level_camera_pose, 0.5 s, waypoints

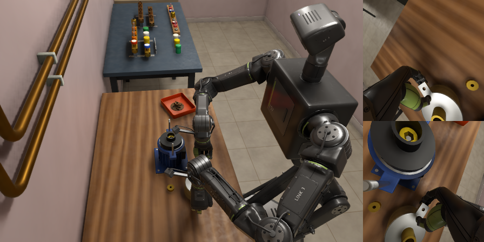R 91 930 758, 2 79 -61, 11 60 79, 30, tips 15 25 124, 24 70 125, 7 70 125, -10 40 66, -22 39 59. L 79 930 618, 12 79 60, 1 -60 80, 29, tips 15 -25 124, 24 -69 125, 7 -70 125, -10 -40 66, -21 -39 59. Base. Camera 1772, 1 66 75, 100 -2 0
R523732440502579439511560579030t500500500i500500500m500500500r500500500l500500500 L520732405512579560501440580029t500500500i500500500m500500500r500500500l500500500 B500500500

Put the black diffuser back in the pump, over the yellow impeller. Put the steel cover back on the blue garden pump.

R523729439502579439511560579032t500496501i501500500m500499500l501500500 L520729404512579560501440580029m500501500r500499500
